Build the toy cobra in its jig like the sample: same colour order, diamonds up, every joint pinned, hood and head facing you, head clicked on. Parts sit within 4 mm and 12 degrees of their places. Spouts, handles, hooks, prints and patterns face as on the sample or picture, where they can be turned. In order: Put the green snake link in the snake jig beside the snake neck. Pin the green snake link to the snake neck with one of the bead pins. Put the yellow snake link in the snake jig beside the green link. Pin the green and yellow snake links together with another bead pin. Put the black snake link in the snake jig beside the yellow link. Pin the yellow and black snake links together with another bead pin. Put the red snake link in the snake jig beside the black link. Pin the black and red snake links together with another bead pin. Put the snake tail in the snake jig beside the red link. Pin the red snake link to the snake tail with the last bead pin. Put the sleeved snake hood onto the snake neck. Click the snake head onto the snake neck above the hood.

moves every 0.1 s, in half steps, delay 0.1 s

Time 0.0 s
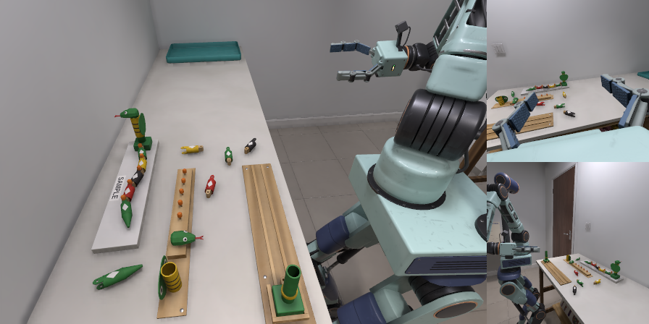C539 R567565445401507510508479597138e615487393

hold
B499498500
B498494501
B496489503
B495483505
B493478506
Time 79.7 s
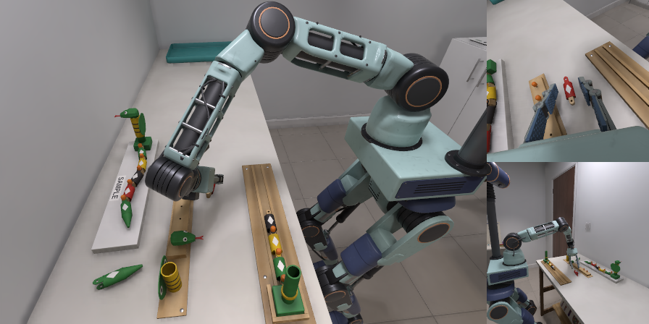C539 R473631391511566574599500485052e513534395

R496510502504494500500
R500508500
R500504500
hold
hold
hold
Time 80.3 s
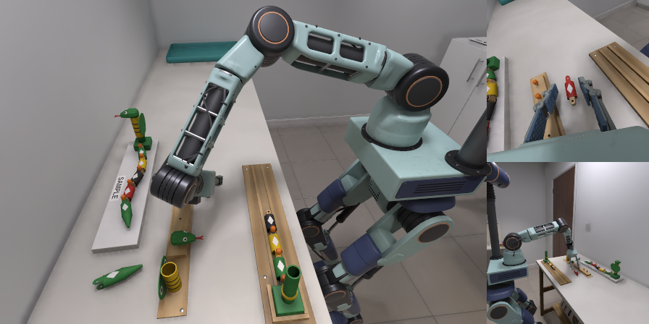C539 R473632391509564576599500489052e512536393

R500510500
R500522500
R500532500
R500532500
R501526502e494520502
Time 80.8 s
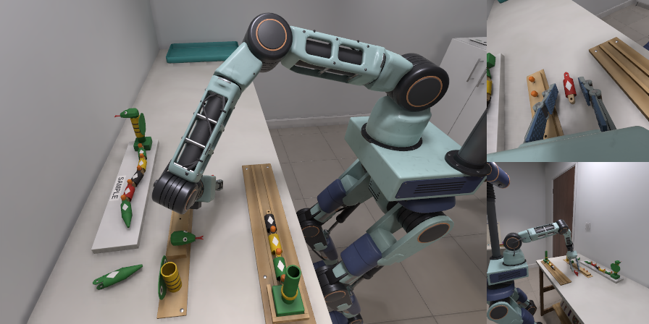C539 R473637391509564576599500488052e511539392

R500516500
hold
R500502500
R500500500500500500472
hold
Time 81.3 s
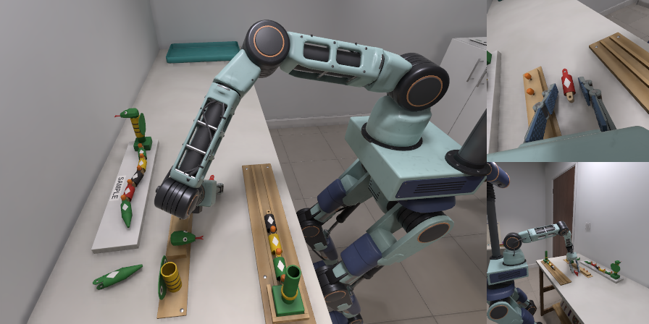C539 R473640392509564576599500488050e511542392

hold
hold
hold
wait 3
R500488500
R500476500
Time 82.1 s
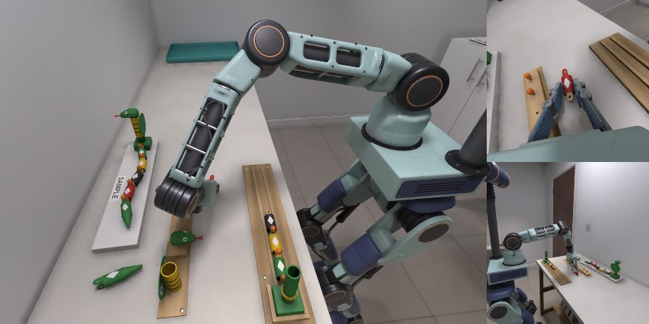C539 R473640392509564576599500489026e511541392

R504472500494508501500
R509474500487518501500
R515478500482528504500
R518482496478534505500
R520484496479538507500e507484551
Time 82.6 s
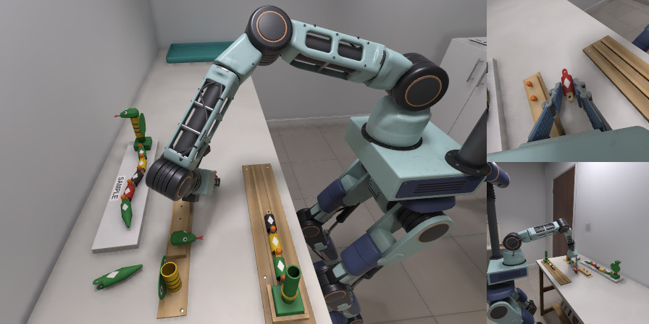C539 R475634391517570569597500476026e512536398

R521488498479538507500
R519490498482538508500
R519490498482540510500
R520492496485540511500
R521492498487540510500
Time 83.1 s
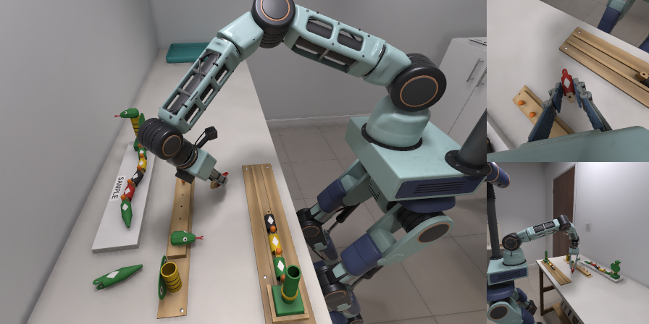C539 R480631390531584545582500443026e515530411

R521494498489542509500
R521494498489542509500e520482546
R520494496491542510500e522482545
R521494498493542509500
R523496497495542509500
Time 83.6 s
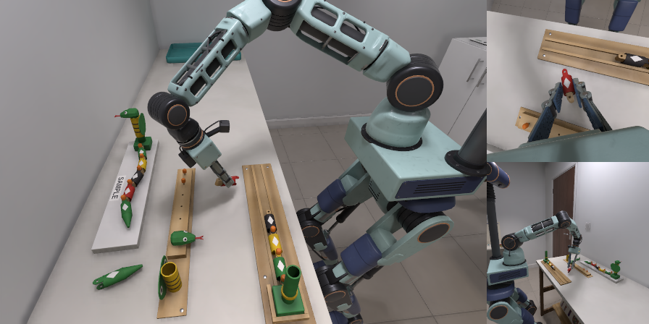C539 R486629389535591521550500413026e522522425

R521496498497544508500
R521496498496544506500
R521496498497544503500
R523498497499544503500e522484525
R523498497500542500500
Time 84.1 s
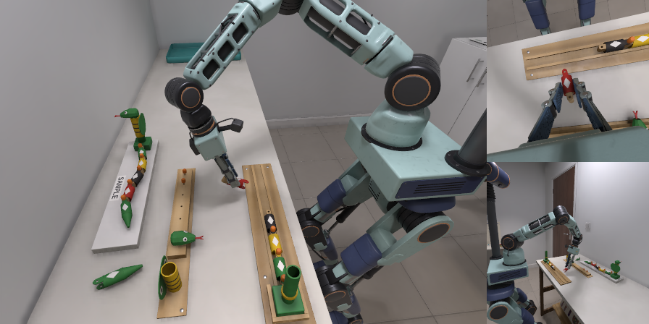C539 R492627388534594504510500401026e529516432

R521498498499544498500
R521498498499544498500
R523500497498544496500
R521500498498544494500e519492522
R521500498496542491500e518498527
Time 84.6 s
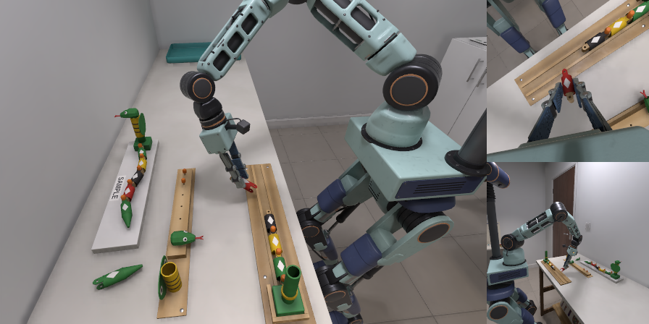C539 R498627387534593489468500405026e534512437

R523500497496542491500e517498525
R521502498495542489500
R521502498493542488500
R521502498491542489500
R521502498489540490500
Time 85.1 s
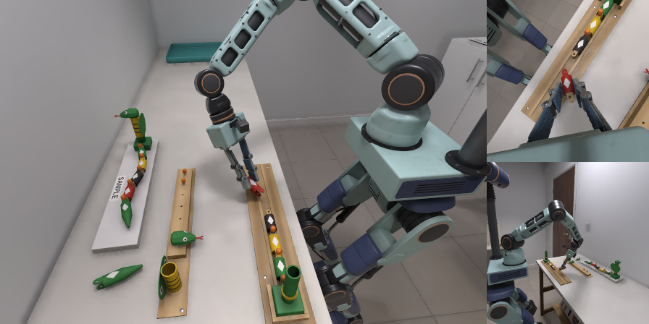C539 R503628387535589472436501423026e539511443

R520504496487540490500
R518506496484540489500
R518508496482540488500e535520555
R518508496483538490500e537526556
R518510496481538491500
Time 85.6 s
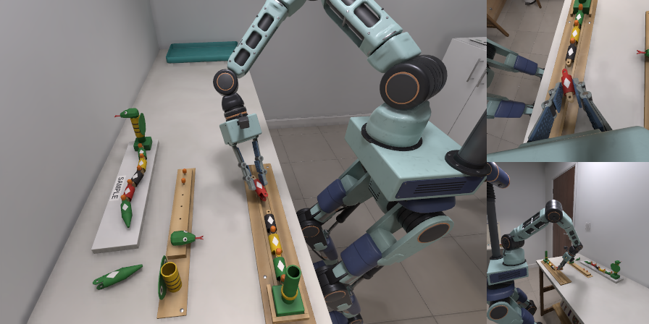C539 R509629386528581448412500453026e547514454

R518512496479536492500
R514514498480532494500
R513514499483526496500
R508514499488518498500
R506516499490514498500
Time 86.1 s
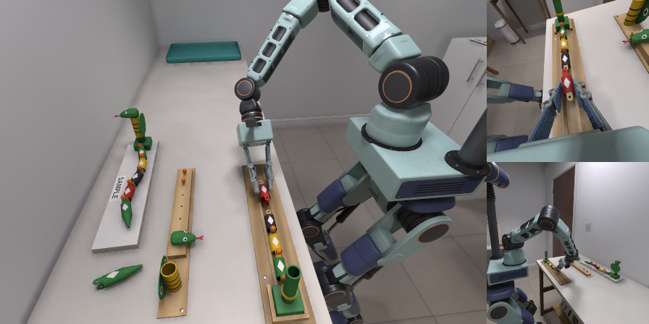C539 R513632385513568428401500483026e557523468

R502516499493508499500
R502514499497504499500
R502508499500502500500
R502504499
hold
